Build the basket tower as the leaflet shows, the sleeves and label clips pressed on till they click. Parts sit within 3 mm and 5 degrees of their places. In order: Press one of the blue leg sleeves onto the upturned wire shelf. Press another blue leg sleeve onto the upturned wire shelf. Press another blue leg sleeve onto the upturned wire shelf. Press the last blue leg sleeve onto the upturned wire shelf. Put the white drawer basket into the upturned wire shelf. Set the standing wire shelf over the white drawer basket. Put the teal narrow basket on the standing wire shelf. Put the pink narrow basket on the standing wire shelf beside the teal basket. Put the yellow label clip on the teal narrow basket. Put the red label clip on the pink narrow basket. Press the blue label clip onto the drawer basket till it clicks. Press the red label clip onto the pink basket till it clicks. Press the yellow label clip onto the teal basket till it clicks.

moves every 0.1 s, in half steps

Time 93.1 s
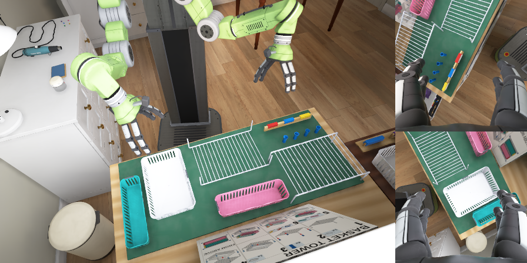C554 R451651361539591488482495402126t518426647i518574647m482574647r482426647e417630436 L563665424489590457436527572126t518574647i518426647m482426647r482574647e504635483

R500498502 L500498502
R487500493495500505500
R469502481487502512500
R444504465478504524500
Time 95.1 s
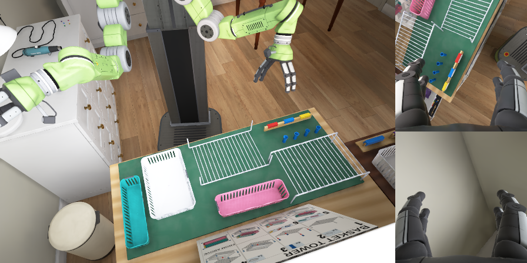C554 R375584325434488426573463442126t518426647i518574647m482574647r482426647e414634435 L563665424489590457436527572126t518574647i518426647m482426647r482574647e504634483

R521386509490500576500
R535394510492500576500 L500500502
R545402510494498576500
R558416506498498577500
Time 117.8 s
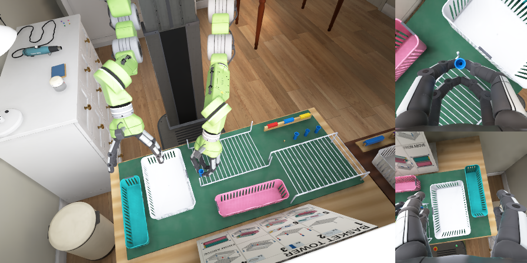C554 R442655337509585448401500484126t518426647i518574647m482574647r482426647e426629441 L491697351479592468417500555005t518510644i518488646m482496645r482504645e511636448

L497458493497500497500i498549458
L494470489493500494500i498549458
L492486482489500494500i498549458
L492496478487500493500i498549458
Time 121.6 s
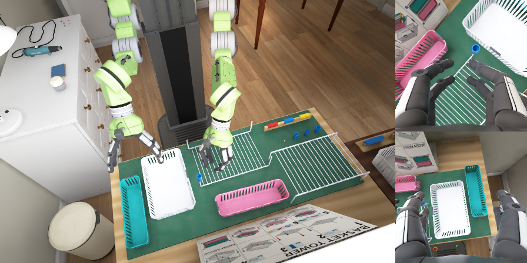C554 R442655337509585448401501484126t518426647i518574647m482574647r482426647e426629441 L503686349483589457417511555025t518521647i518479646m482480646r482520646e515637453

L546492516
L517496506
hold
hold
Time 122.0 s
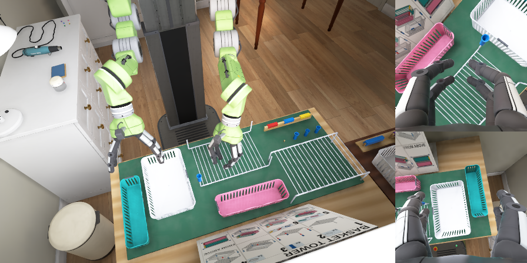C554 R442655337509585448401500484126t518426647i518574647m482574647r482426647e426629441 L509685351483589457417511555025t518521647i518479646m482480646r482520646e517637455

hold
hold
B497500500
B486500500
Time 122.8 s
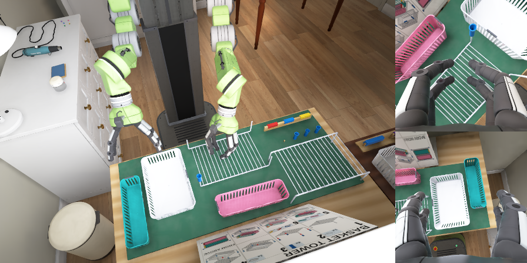C554 R440654348509585447401500484126t518426647i518574647m482574647r482426647e423629451 L506684362483589457417511555025t518521647i518479646m482480646r482520646e514638465

hold
hold
hold
hold
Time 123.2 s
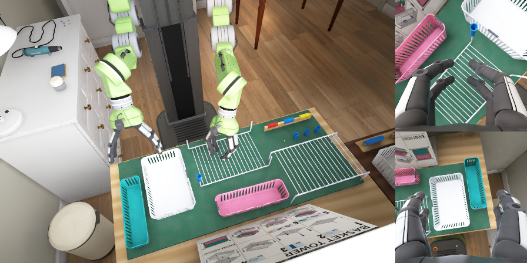C554 R440656345509585448401500484126t518426647i518574647m482574647r482426647e423629450 L507686359483589458417510555025t518521647i518479646m482480646r482520646e514637464

hold
hold
hold
hold
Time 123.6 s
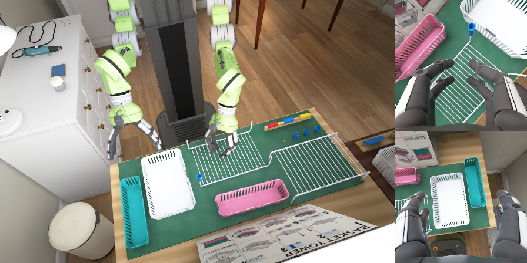C554 R440654347509585448401500484126t518426647i518574647m482574647r482426647e423629451 L506684362483589457417511555025t518521647i518479646m482480646r482520646e514638465

hold
L532500515504486501500
L564496534507472504500
L590496546509462504500
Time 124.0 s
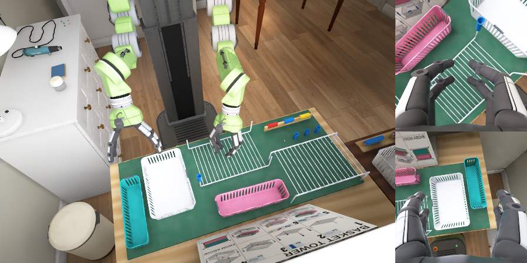C554 R440655346509585448401500484126t518426647i518574647m482574647r482426647e423629450 L513685363486590458412508547025t518521647i518479646m482480646r482520646e516638467

L604498551509456504500
L608500550509454504500
L608500548509454504500
L606500547507452504500
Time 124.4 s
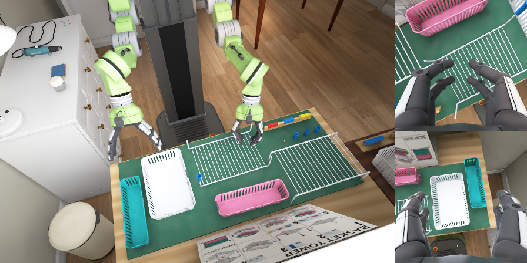C554 R440655347509585448401500484126t518426647i518574647m482574647r482426647e423629450 L535685374496592461402503517025t518521647i518479646m482480646r482520646e521638473

L606502549508452502500
L606506551506452501500
L606516551504450501500
L602532549502450500500
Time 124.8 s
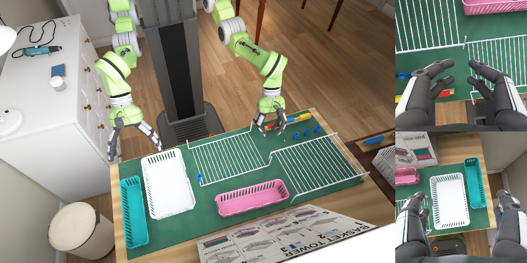C554 R440655346509585448401500484126t518426647i518574647m482574647r482426647e423629450 L557686384507594465402501482025t518521647i518479646m482480646r482520646e525638477

R500498502 L597544545500450500500
L593554543500452498500
L586560539498454498500
Re500498498 L572556534497460497500e513522505
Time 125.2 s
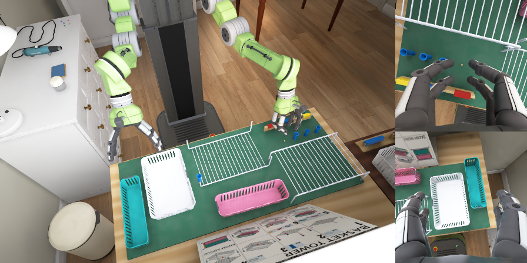C554 R440655346509585448401500484126t518426647i518574647m482574647r482426647e423629450 L577697392518594470414500450025t518521647i518479646m482480646r482520646e529640479

Re500496498 L553544528497468497500e509520504
L529524517498482498500
hold
hold
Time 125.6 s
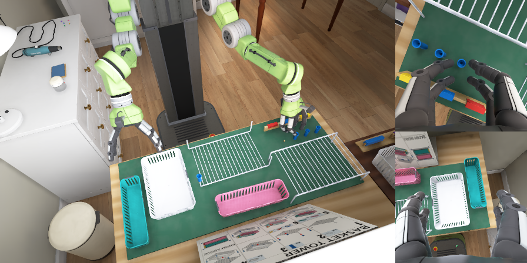C554 R440655347509585448401500484126t518426647i518574647m482574647r482426647e423629451 L585703396523593472422500437025t518521647i518479646m482480646r482520646e530643480

hold
hold
hold
L498500500
hold
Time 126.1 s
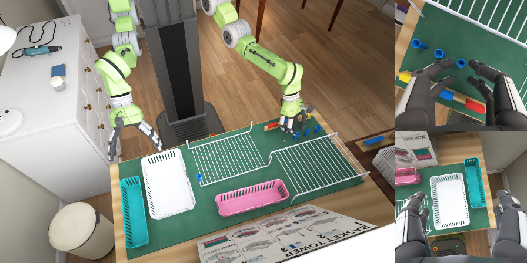C554 R440655346509585448401500484126t518426647i518574647m482574647r482426647e423629451 L585704396523593472422500437025t518521647i518479646m482480646r482520646e530643480

hold
hold
L500510502
L499520504
L499526504
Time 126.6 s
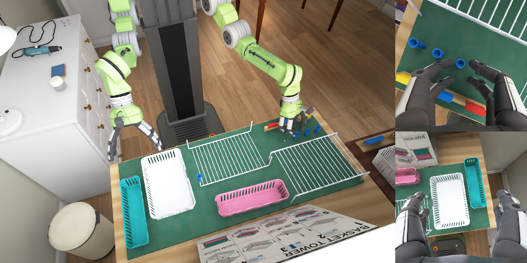C554 R440655346509585448401500484126t518426647i518574647m482574647r482426647e423629451 L585706396523593472422500438025t518521647i518479646m482480646r482520646e530644480

L500524502
L500518502
L500512502t500497500i500502500m500502500r500498500
L500506502498500500500t500494500i500505500m500505500r500495500
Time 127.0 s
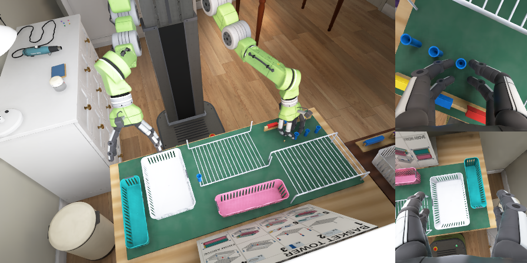C554 R440655346509585448401500484126t518426647i518574647m482574647r482426647e423629451 L585710396523593472422500437024t518520647i518480646m482480646r482520646e530645480

hold
Lt500494500i500505500m500505500r500495500
Lt500495500i500505500m500505500r500495500
Lt500495500i500505500m500505500r500495500
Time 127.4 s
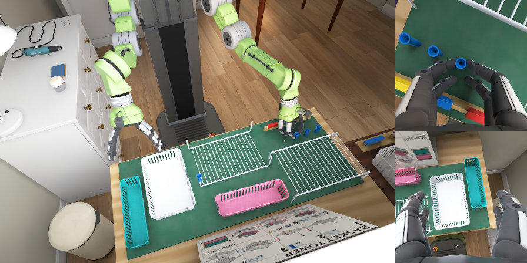C554 R440655346509585448401500484126t518426647i518574647m482574647r482426647e423629451 L585711396523593471422500437011t518513647i518485647m482486647r482514646e530645480

Lt500499500i500500501m500505500r500495500
Li500500499m500505500r500495500
Li500500499m500505500r500495500
Lm500505500r500495500
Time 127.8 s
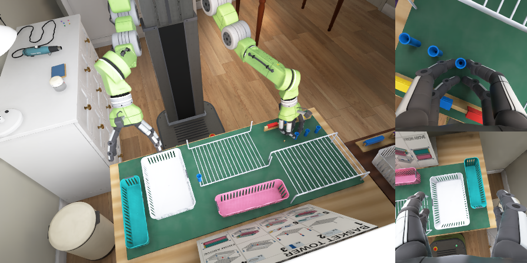C554 R440655346509585448401500484126t518426647i518574647m482574647r482426647e423629451 L585711396523593471422500438011t518512647i518485647m482491647r482508647e530645480

Lt500492497i500510497m500509496r500491496
Lt500477488i500531484m500528482r500472482
Lt500466477i500546466m500542464r500458464
Lt500463473i500549460m500545458r500455458
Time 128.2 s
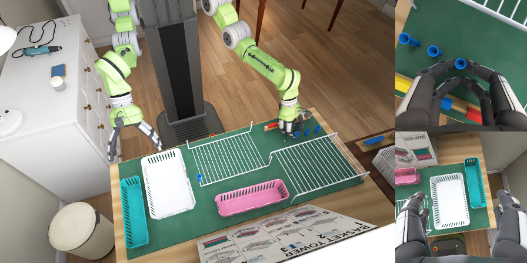C554 R440655346509585448401500484126t518426647i518574647m482574647r482426647e423629451 L585711396523593471422500438006t518510646i518487646m482495645r482505645e530645480

Lm500545459
Lm500544460r500456460
Lt500465475i500549460
hold
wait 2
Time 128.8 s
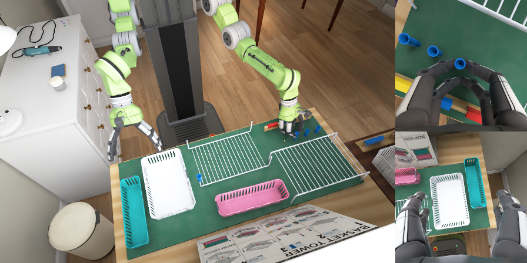C554 R440655346509585448401500484126t518426647i518574647m482574647r482426647e423629451 L585711396523593471422500438005t518509645i518487646m482495644r482504644e530645480

L501478504
L499458504
L495448503
L481450502500504500500
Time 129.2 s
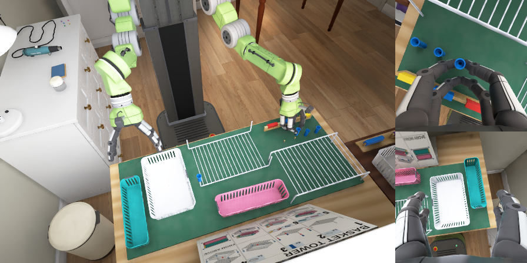C554 R440655346509585448401500484126t518426647i518574647m482574647r482426647e423629451 L584703397523593471422500438005t518509645i518487646m482495644r482504644e529643481

L455452499500516500500
L425454496500528500500
L407456494502534500500
L397456492502536500500
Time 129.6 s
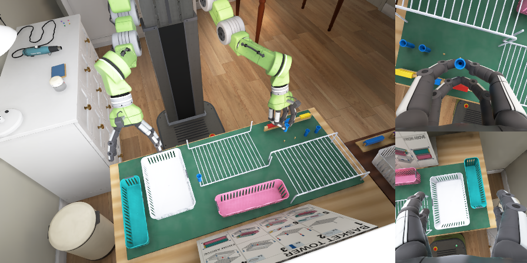C554 R440655346509585448401500484126t518426647i518574647m482574647r482426647e423629451 L569693395518593467411501454005t518509645i518487646m482495644r482504644e524642485

L393462493500538502500
L393468493500538502500
L393476493500538502500
L389482492500538502500
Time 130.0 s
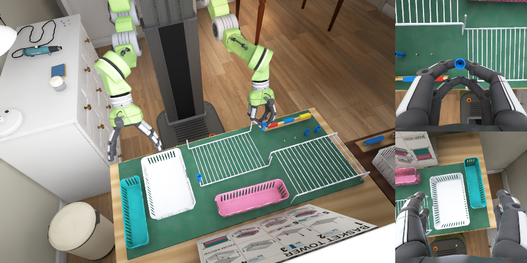C554 R440655346509585448401500484126t518426647i518574647m482574647r482426647e423629450 L546687394508593463402500479005t518509645i518487646m482495644r482504644e519641489

L387490492502538502500
L387496492502540500500
L389500492500538500500
L389500492500538502500
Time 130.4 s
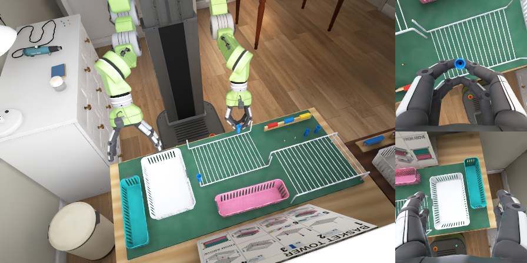C554 R440655346509585448401500484126t518426647i518574647m482574647r482426647e423629450 L523687392499593463400501506005t518509645i518487646m482495644r482504644e515641491

L387498492500538502500
L389498492500538502500
L389500492500538502500
L389500492500536502500
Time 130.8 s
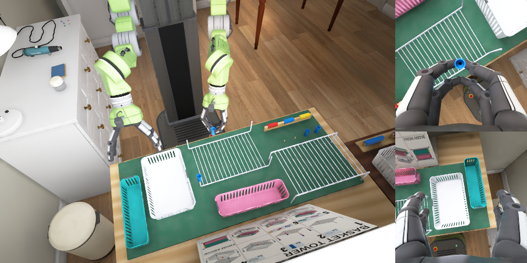C554 R440655346509585448401500484126t518426647i518574647m482574647r482426647e423629450 L499687390489593465406501533005t518509645i518487646m482495644r482504644e512640489

L389498492500536502500
L395500494500536502500
L417514496500528502500
L445526498500520502500
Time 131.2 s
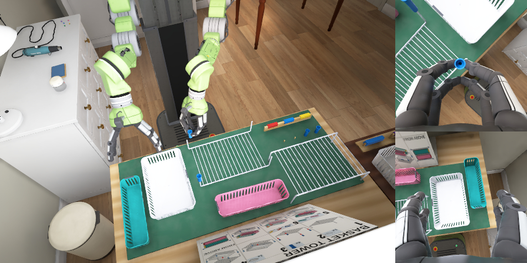C554 R440655346509585448401500484126t518426647i518574647m482574647r482426647e423629450 L479689389481593469415500553005t518509645i518487646m482495644r482504644e508640484

L474520498
Lt500466476i500549459
hold
hold
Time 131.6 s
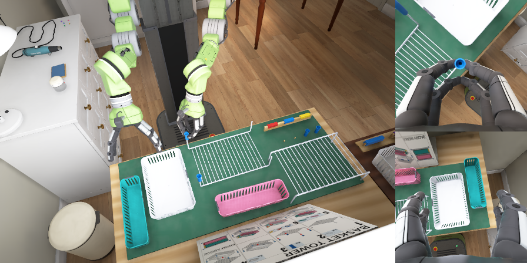C554 R440655346509585448401500484126t518426647i518574647m482574647r482426647e423629450 L477691388480593469417500555005t518509645i518487646m482495644r482504644e507640483

L502498502500500500500
L500500502
L495504503
L493510503
L495516503
